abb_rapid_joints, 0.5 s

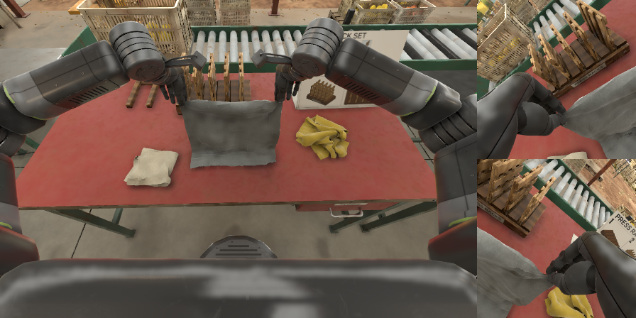R joints 78 37 -70 107 50 -87 62, 519 -124 1041, 0 0 -100, 100 4 0, 0, tips 15 42 125, 22 51 126, 4 48 126, -13 47 122, -28 49 110. L joints 81 45 -74 112 53 -86 66, 504 169 1042, 0 0 -100, -100 -4 0, 0, tips 16 -41 125, 21 -53 126, 5 -48 126, -13 -47 122, -28 -49 109. Torso joints 338. Base. Head 0 57. Camera 68 0 1415, 53 0 -85, 0 -100 0
T_ROB_R: MoveAbsJ [78.2,37.1,-70.5,107.0,50.3,-87.3,61.6], vmax, fine, tool0;
T_ROB_R: g_MoveTo 0.0;
T_ROB_R: Set_thumb [15.1,41.8,124.6];
T_ROB_R: Set_index [22.0,50.8,125.9];
T_ROB_R: Set_middle [3.9,48.1,125.7];
T_ROB_R: Set_ring [-12.6,47.0,122.0];
T_ROB_R: Set_little [-28.0,49.1,109.5];
T_ROB_L: MoveAbsJ [81.1,45.0,-74.3,111.9,52.7,-85.9,65.7], vmax, fine, tool0;
T_ROB_L: g_MoveTo 0.0;
T_ROB_L: Set_thumb [15.8,-40.9,125.0];
T_ROB_L: Set_index [21.0,-53.0,126.2];
T_ROB_L: Set_middle [4.6,-48.2,126.1];
T_ROB_L: Set_ring [-12.8,-46.7,121.9];
T_ROB_L: Set_little [-27.7,-48.8,109.4];
Set_torso [337.6];
Set_base [0.0,0.0,0.0];
Set_head [0.1,57.4];

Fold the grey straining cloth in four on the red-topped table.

T_ROB_R: MoveAbsJ [76.7,34.1,-73.3,97.6,47.7,-80.3,58.5], vmax, fine, tool0;
T_ROB_R: Set_thumb [22.1,85.5,96.7];
T_ROB_R: Set_index [17.8,23.3,110.7];
T_ROB_R: Set_middle [5.3,34.0,117.8];
T_ROB_R: Set_ring [-12.6,47.7,122.0];
T_ROB_L: MoveAbsJ [78.1,42.1,-75.7,103.0,49.4,-79.7,62.2], vmax, fine, tool0;
T_ROB_L: Set_thumb [21.6,-86.2,96.3];
T_ROB_L: Set_index [18.7,-25.7,112.1];
T_ROB_L: Set_middle [5.1,-33.8,117.5];
T_ROB_L: Set_ring [-12.8,-46.6,121.9];
T_ROB_L: Set_little [-27.7,-48.7,109.4];
Set_head [0.2,57.3];
